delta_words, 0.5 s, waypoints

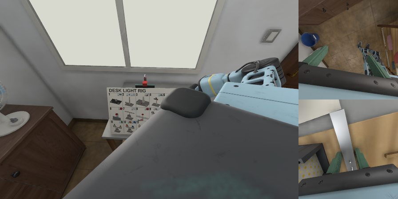R 273 620 521, 0 100 0, 7 0 100, 38. L -559 225 -229, 0 100 0, 66 0 75, 110. Base. Head -49 43. Camera 1440, 0 68 73, 100 0 0

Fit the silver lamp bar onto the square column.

R right 10 up 35 cw 1 close 2 L left 1 down 1 away 1 B500500500 E504499
